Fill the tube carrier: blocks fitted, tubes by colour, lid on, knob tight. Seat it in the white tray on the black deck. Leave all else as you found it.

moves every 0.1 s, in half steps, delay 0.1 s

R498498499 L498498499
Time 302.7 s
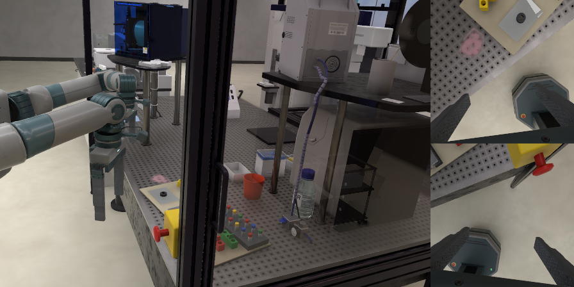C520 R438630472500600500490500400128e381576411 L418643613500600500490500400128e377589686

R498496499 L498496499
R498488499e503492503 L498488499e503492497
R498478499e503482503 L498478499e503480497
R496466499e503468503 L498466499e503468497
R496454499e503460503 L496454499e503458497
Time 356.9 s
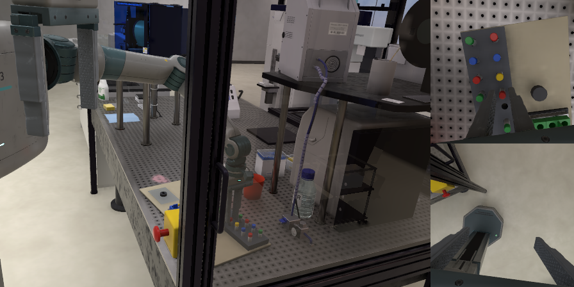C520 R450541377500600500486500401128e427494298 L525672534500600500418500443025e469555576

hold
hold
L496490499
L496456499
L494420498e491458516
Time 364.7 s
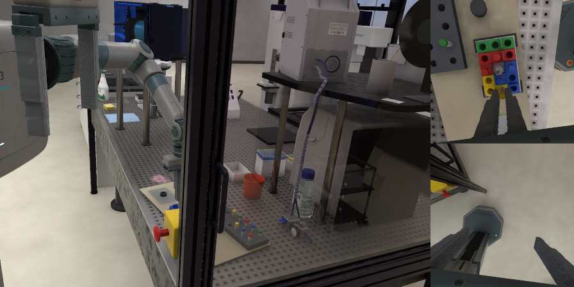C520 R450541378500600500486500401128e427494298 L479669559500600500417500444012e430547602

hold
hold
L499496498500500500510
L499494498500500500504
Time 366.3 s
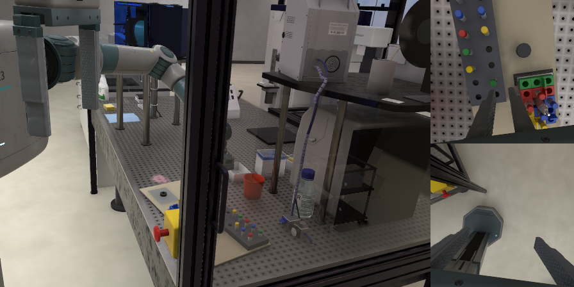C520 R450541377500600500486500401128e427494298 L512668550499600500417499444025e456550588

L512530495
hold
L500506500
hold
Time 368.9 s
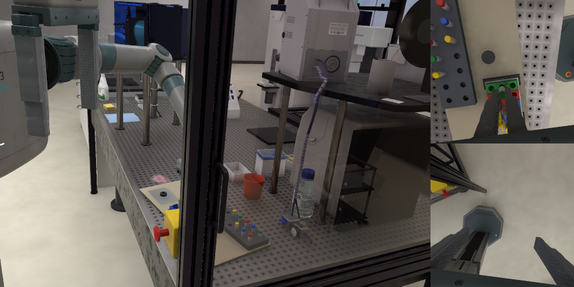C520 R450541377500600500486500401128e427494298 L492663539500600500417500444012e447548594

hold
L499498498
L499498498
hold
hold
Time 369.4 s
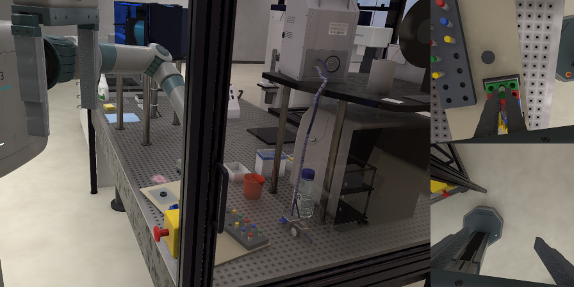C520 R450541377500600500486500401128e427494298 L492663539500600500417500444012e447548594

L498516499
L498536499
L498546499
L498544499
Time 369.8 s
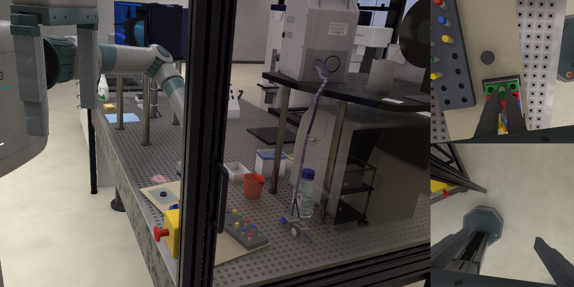C520 R450541377500600500486500401128e427494298 L492666539500600500417500444012e448549593

L499528498
hold
hold
hold
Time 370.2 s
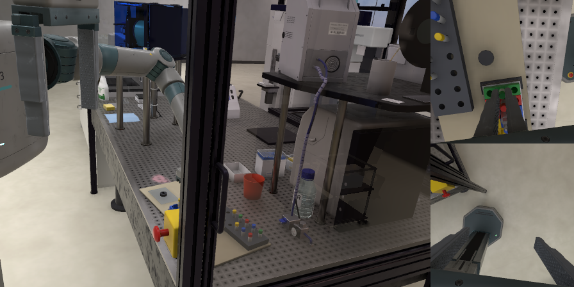C520 R450541377500600500486500401128e427494298 L492670539500600500417500444012e450551592

hold
hold
L498498499500502500510
L498494499500502500504
L498482499
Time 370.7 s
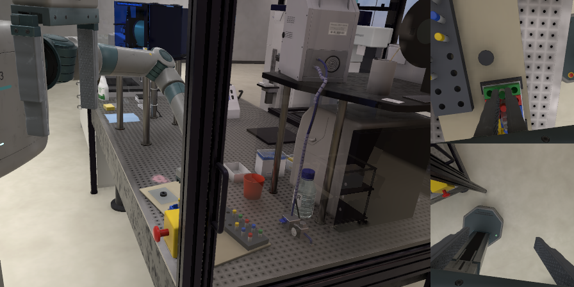C520 R450541377500600500486500401128e427494298 L492670539500600500417500444022e450551592

L501468498
L518464489
L542468479
L574480464e565494459
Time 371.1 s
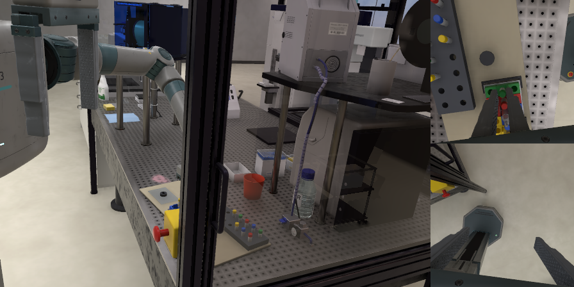C520 R450541377500600500486500401128e427494298 L493667539500600500417500444016e449550593

L602492451500500500509
L626502442
L636508436
L638508435
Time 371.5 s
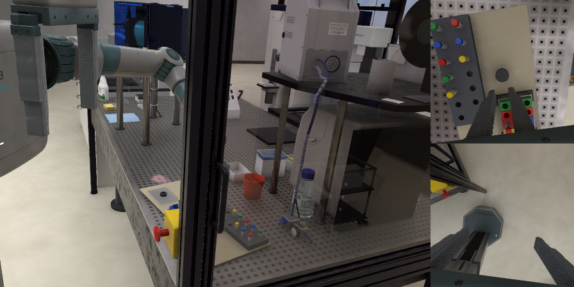C520 R450541377500600500486500401128e427493298 L507665532500600500417500444025e460550585

L632508437e594520403
L612508446
L588512455
L556522473
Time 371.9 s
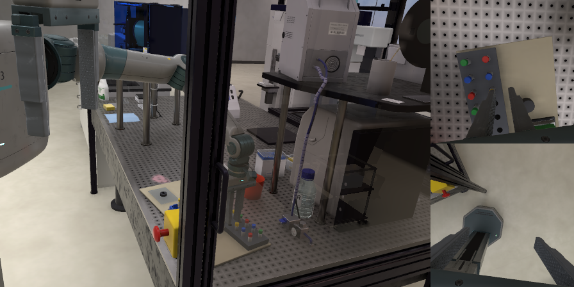C520 R450541377500600500486500401128e427493298 L530668522499600500417499444025e477554568

L529530486
L510526495
L502516499
hold
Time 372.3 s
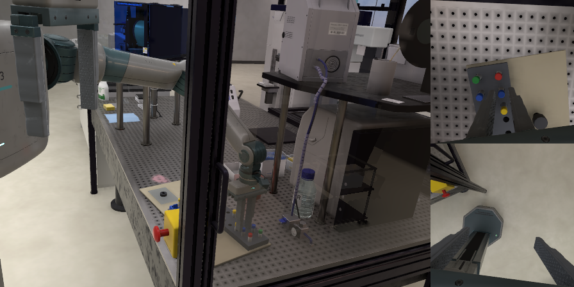C520 R450541377500600500486500401128e427493298 L535672519499600500417499444025e479557564

hold
hold
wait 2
L496498501
hold
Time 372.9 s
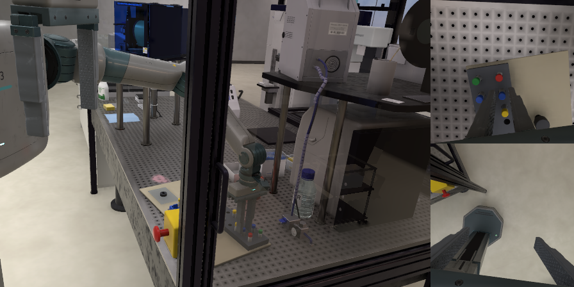C520 R450541377500600500486500401128e427493298 L535672519500600500417500444025e479558564

hold
L498498501
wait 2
L498498499500498500475
hold
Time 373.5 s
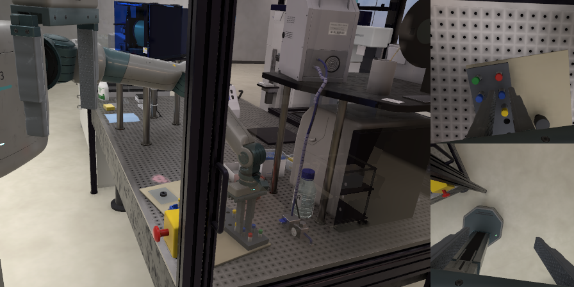C520 R450541377500600500486500401128e427493298 L535672519500600500417500444025e479558564

hold
hold
L498470499
L498420499e495456517
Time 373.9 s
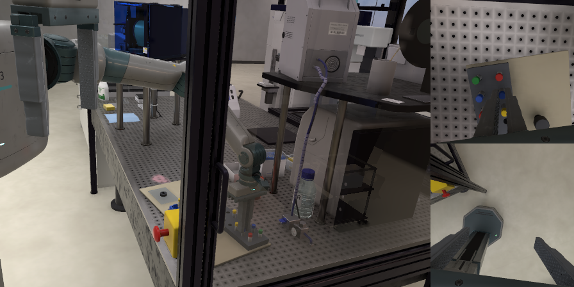C520 R450541377500600500486500401128e427493298 L535672519500600500417500444012e479558564

L488396507e486440531
L468408516
L438438532
L410460548
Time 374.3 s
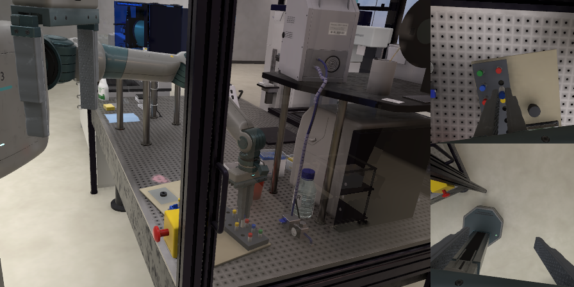C520 R450541377500600500486500401128e427494298 L533659521501600500417500444012e477550569

L389468563
L372470572
L363470576e392478589
L358470577
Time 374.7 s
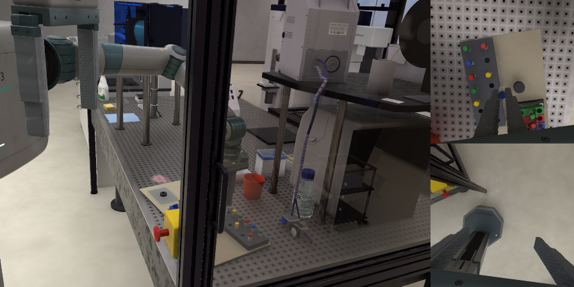C520 R450541377500600500486500401128e427494298 L514654532501600500417501444012e460546586

L358474579
L358482579
L360490577
L363496574
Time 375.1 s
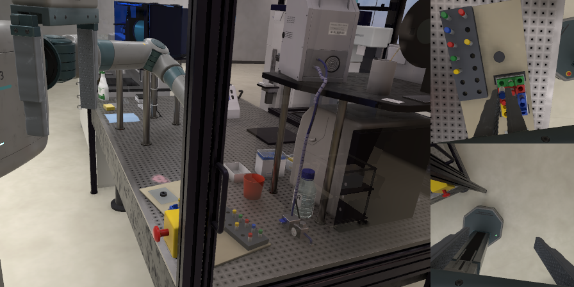C520 R450541377500600500486500401128e427493298 L495651543501600500417500444012e445544596

L378512566502500501500
L398536555
L428556537
L458566521
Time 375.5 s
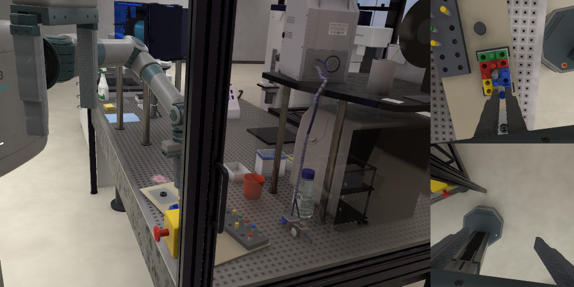C520 R450540378500600500486500401128e427494298 L477654554501600500417500444012e424544604

L481556509
L491536502
hold
hold
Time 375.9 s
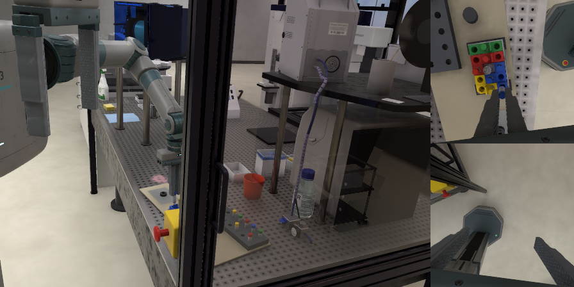C520 R450541377500600500486500401128e427494298 L474662555500600500417500444012e424545604

hold
L496498499
hold
L498510499
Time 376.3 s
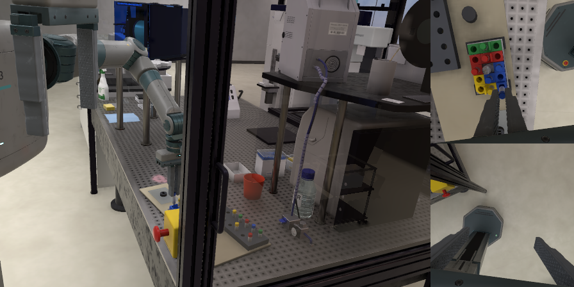C520 R450541378500600500486500401128e427494298 L473662556500600500417500444012e424545604

L498528499
L496540499
L497544497
L499534498
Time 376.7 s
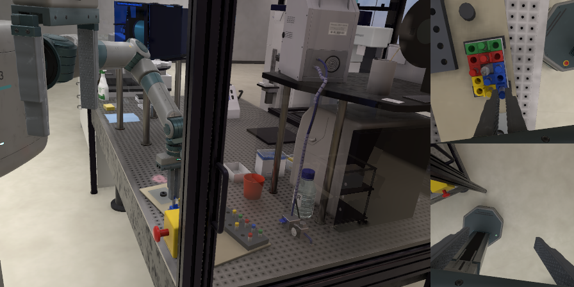C520 R450541377500600500486500401128e427494298 L473667556500600500417500444012e426546603

L499522498
hold
L498502499
hold
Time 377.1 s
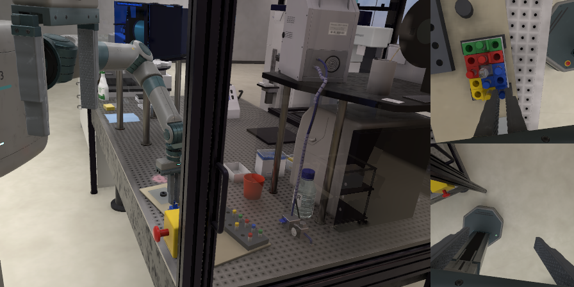C520 R450541377500600500486500401128e427494298 L473670555500600500417500444012e429548602

hold
hold
L498498499500500500510
L498492499500500500504
L498468499
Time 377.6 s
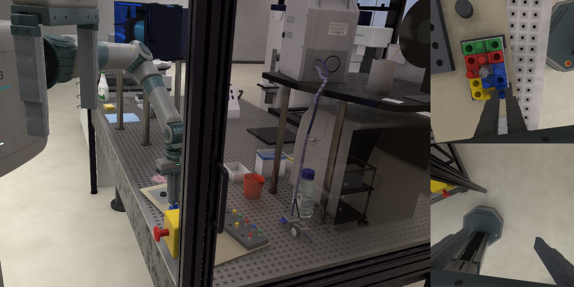C520 R450541377500600500486500401128e427494298 L473670555500600500417500444022e428548602

L501444496
L520436489
L542444479
L579462465
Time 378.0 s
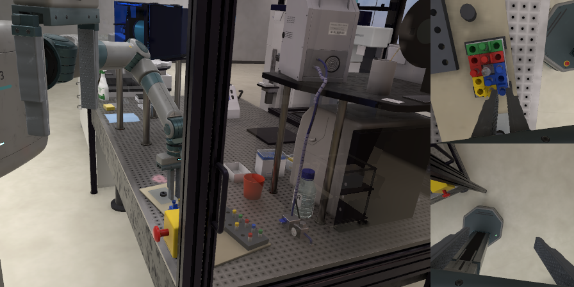C520 R450541378500600500486500401128e427494298 L474664555500600500417500444016e426546604

L610478452499500502509
L637490441e629508447
L649496436
L656504432
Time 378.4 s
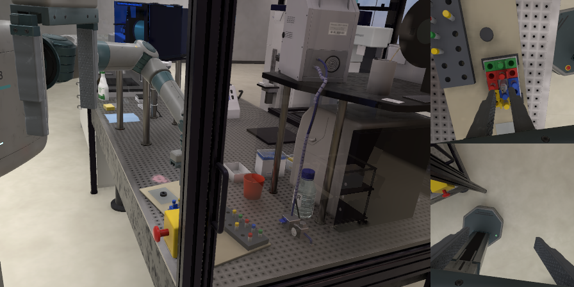C520 R450541378500600500486500401128e427494298 L492660548499600500417499444025e443547597

L656514432
L656522432
L656528432e628530392
L654528433e617532389
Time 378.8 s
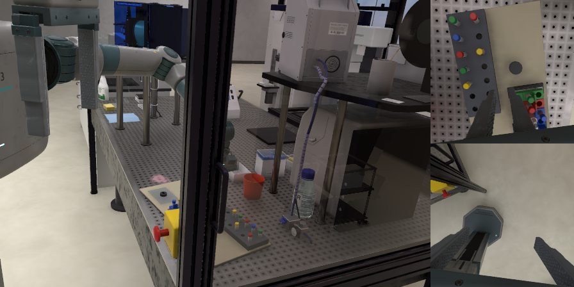C520 R450541377500600500486500401128e427494298 L513662539499600500417499444025e459550586

L647528435e608534384
L625524445
L596520458
L560526474
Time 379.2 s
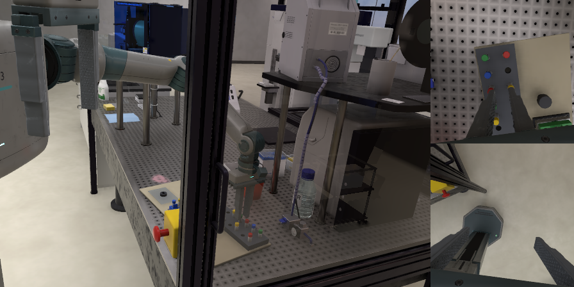C520 R450541377500600500486500401128e427493298 L536667529498600500417499444025e476555569

L529532488
L509526497
L501516498
hold
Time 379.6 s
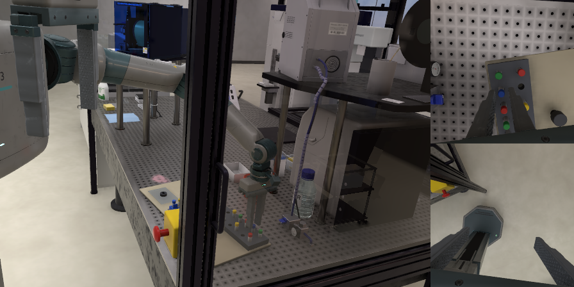C520 R450541377500600500486500401128e427493298 L544671526499600500417499444025e481559562

hold
hold
hold
L498498501501500498475
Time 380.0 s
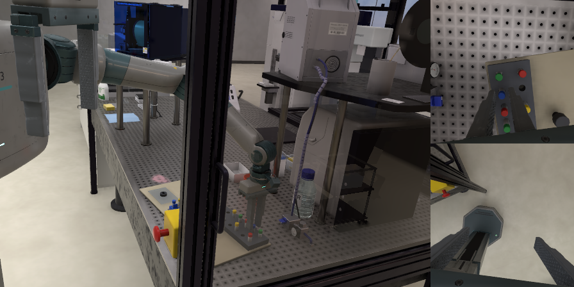C520 R450541377500600500486500401128e427493298 L544672525500600500417500444025e481560561

L498490501
L498456499
L496420501e494458521
L477414506e486448533
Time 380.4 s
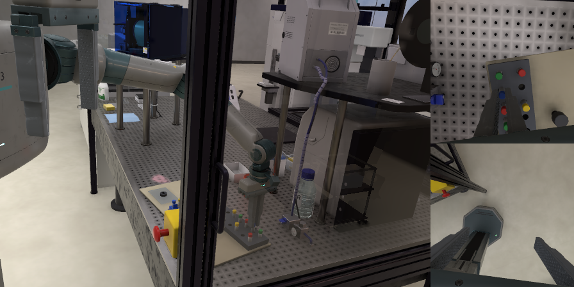C520 R450541377500600500486500401128e427493298 L544668526500600500417500444012e480557563

L452430515
L418452530
L390466540
L369470548
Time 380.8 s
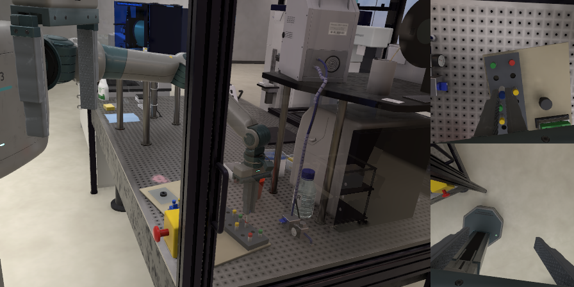C520 R450541377500600500486500401128e427494298 L537659528501600501417501444012e476551570

L355472551e404474590
L349470553e394474589
L345470552e387474585
L342470553
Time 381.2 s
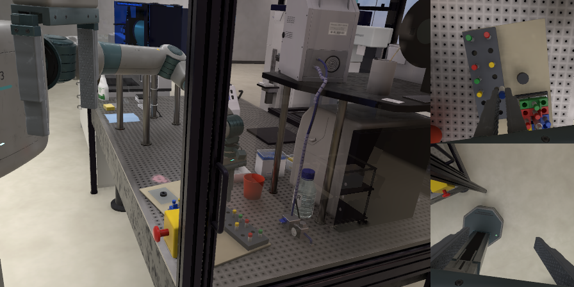C520 R450541378500600500486500401128e427493298 L512654538501600500417501444012e456546589

L344470554
L349474551
L356480549
L377490541
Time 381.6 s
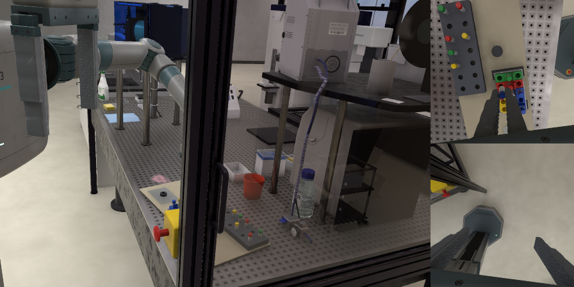C520 R450541377500600500486500401128e427494298 L489650546501600500417501444012e435544600

L403506532
L438536519
L466566509
L487572502
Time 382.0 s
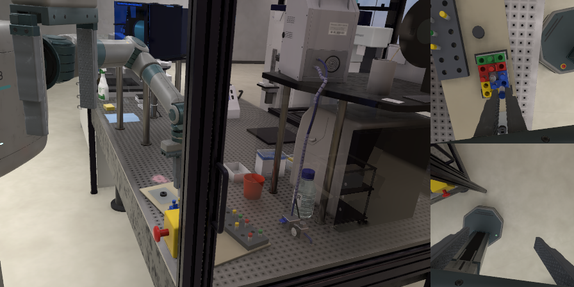C520 R450540378500600500486500401128e427494298 L477653550501600500417500444012e425544604

L496562501
L496536499
L498516499
L496504499
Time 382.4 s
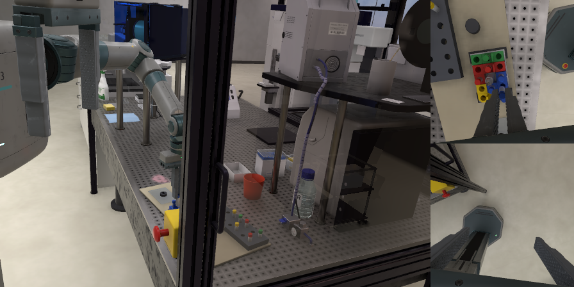C520 R450541378500600500486500401128e427494298 L477662551500600500417500444012e429547602

hold
hold
hold
hold
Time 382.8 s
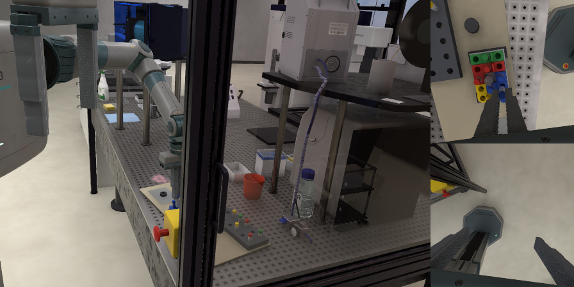C520 R450541378500600500486500401128e427494298 L477662551500600500417500444012e429547602

hold
L496516499
L497534497
L497546497e536512486
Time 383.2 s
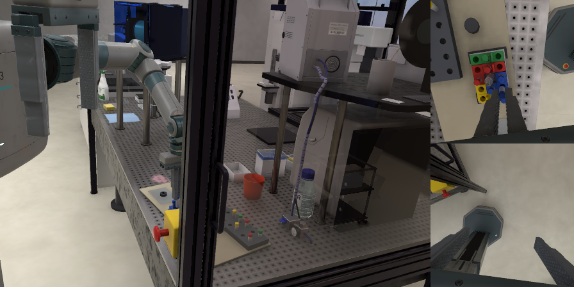C520 R450541377500600500486500401128e427494298 L477664551500600500417500444012e430547602

L498544499
L499528498
hold
L496504499
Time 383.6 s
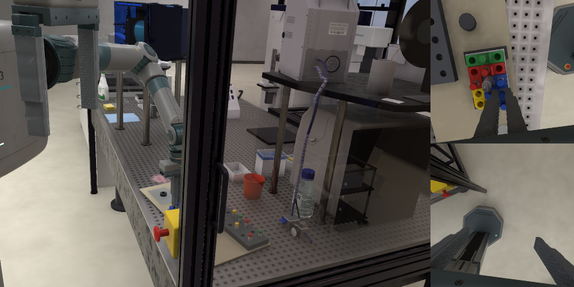C520 R450541377500600500486500401128e427494298 L477670551500600500417500444012e434549600

hold
hold
hold
L498498499500500500510
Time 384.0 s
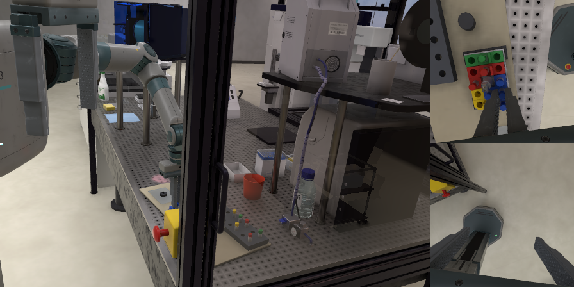C520 R450541377500600500486500401128e427494298 L477670551500600500417500444012e434549600

L498490499500500500504
L498456499
L503424497
L521420492
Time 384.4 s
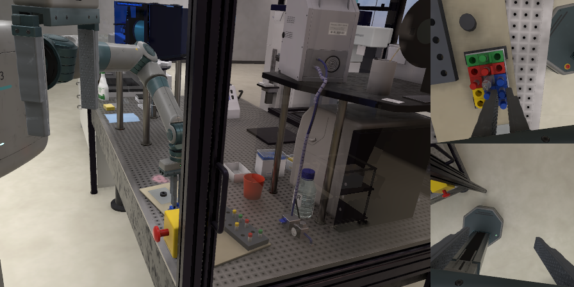C520 R450541378500600500486500401128e427494298 L477668551500600500417500444016e433548601

L546438485
L585472475
L619498467499502502509e608508453
L646516458e632512437
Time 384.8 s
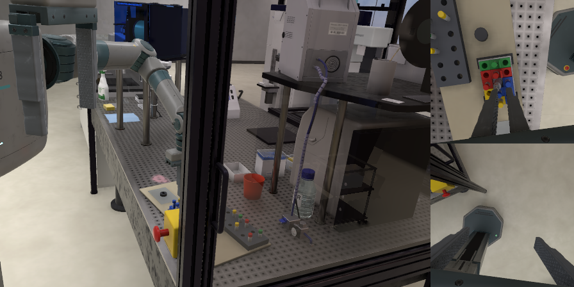C520 R449540377500600500486500401128e427494298 L485659548500600500417500444017e433546601

L660522454500500500500e642514421
L665526451
L665526451
L663526451
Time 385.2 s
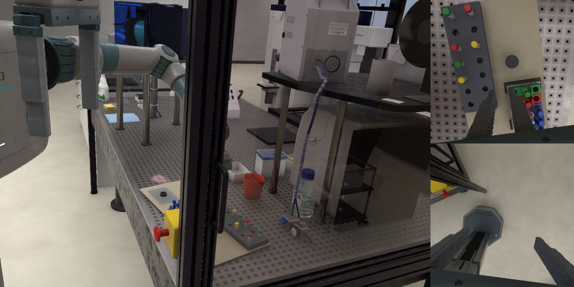C520 R450541377500600500486500401128e427494298 L510663542499600500417499444025e453548590

L654526454
L633522460e593532405
L603522468e575528416
L566526480
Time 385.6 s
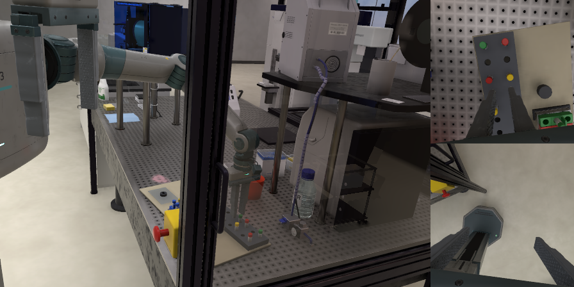C520 R450541377500600500486500401128e427493298 L535668534499600500417499444025e474554572

L532532491
L509526497
L500516500
hold
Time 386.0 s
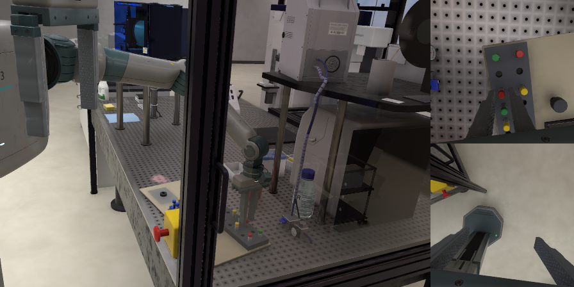C520 R450541377500600500486500401128e427493298 L539672533500600500417500444025e477557568

hold
hold
hold
L498498499500500500475
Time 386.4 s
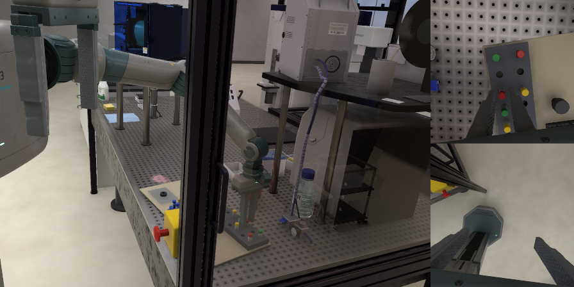C520 R450541377500600500486500401128e427493298 L539672533500600500417500444025e477557568

hold
hold
hold
L498490499
L498456499
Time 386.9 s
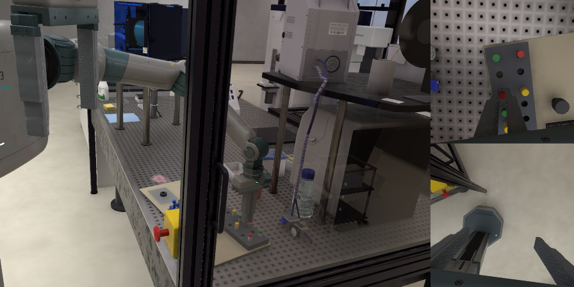C520 R450541377500600500486500401128e427493298 L539672533500600500417500444012e477557567

L494420500
L477416501
L453434505
L418460509e458468550
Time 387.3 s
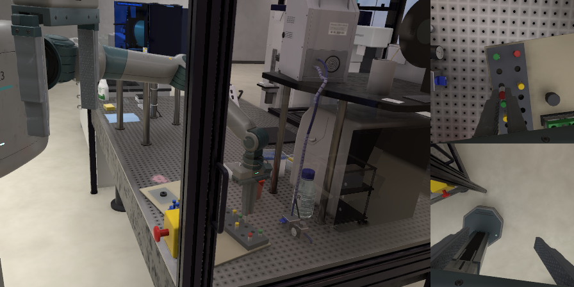C520 R450541377500600500486500401128e427493298 L538663533500600500417500444012e475553571

L392474514
L370482515
L355484517
L349486517
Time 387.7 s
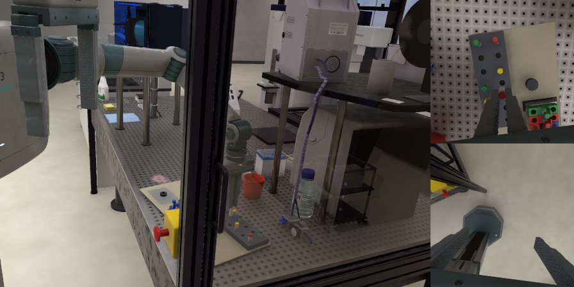C520 R450541377500600500486500401128e427494298 L522659535501600500417501444012e466548581

L346486519e407488566
L349486517e409488559
L357488516
L378496511
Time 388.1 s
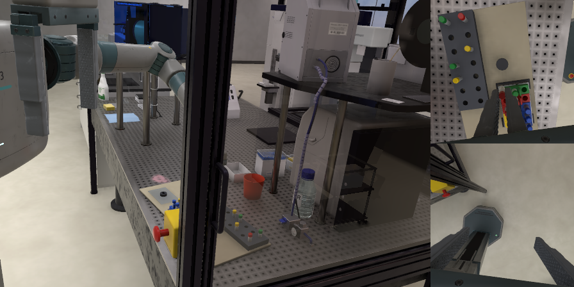C520 R450541378500600500486500401128e427494298 L496657539501600500417501444012e447546594

L403506509
L438526504
L466540502
L485536500
